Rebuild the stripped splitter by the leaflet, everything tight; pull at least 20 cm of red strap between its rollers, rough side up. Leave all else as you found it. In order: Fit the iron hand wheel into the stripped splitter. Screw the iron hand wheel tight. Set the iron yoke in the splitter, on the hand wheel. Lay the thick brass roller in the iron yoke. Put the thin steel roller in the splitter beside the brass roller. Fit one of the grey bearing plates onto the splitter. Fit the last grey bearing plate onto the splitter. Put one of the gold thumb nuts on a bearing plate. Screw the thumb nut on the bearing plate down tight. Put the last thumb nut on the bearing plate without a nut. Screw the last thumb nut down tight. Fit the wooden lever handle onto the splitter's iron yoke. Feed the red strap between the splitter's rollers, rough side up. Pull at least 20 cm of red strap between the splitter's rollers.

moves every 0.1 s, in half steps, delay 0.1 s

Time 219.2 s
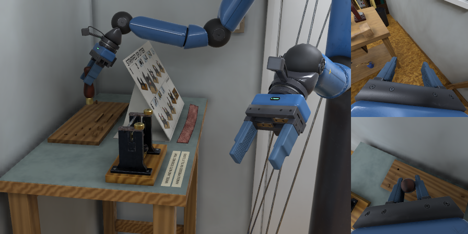C518 R426584591446582481456492589031e537544609 L534571409452557434429518568066e608556511

R509480396504496501500
R511480396502494501500
R514480399502494501500
R521480409502492501500
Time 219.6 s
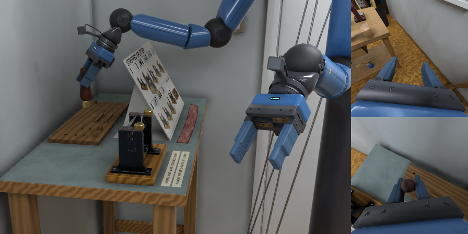C518 R428580568446582481452489587031e536543600 L534571409452557434429518568066e608556511

R530480419500490500500
R546480432499488498500
R562480446499484496500
R578482465497480495500
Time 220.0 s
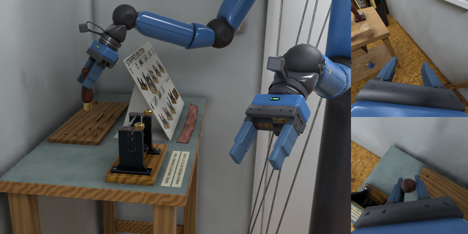C518 R435576549447582478446488583031e538543593 L534571409452557434429518568066e608556511

R591482478494476493500
R602482487492476494500
R606482492492474494500
R606482494493474496500
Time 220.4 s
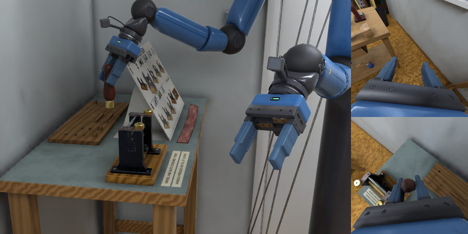C518 R454571543455583467433493574031e549548596 L534571409452557434429518568066e608556511

R600486494493476496500
R576504496493482498500
R549518497495488497500
R525522500498492499500
